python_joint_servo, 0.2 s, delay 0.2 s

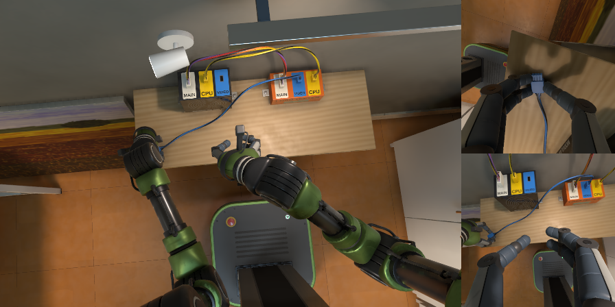R joints -52 -3 129 5 -77 132, 388 103 1103, 50 0 -86, 0 -100 0, 25, tips 0 -21 145, 12 21 147, -12 21 147. L joints 21 -11 99 8 -51 167, 429 346 856, -3 -1 -100, 98 20 -3, 13, tips 0 15 144, 12 -16 146, -12 -14 146. Torso joints 762. Base. Camera 253 127 1952, 13 -1 -99, -9 -100 0
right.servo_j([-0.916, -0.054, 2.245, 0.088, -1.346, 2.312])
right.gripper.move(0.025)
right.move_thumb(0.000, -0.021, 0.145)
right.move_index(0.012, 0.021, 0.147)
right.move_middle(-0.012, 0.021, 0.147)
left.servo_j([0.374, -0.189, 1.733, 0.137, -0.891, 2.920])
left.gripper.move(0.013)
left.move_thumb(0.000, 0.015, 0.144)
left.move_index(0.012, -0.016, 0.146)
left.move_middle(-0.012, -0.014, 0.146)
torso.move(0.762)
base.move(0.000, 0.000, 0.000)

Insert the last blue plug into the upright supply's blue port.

right.servo_j([-0.897, -0.056, 2.241, 0.117, -1.327, 2.306])
right.move_thumb(0.000, -0.021, 0.146)
right.move_middle(-0.012, 0.020, 0.147)
left.servo_j([0.381, -0.181, 1.820, 0.257, -1.028, 2.937])
left.gripper.move(0.000)
left.move_thumb(0.000, -0.002, 0.136)
left.move_index(0.012, 0.000, 0.140)
left.move_middle(-0.012, 0.001, 0.140)
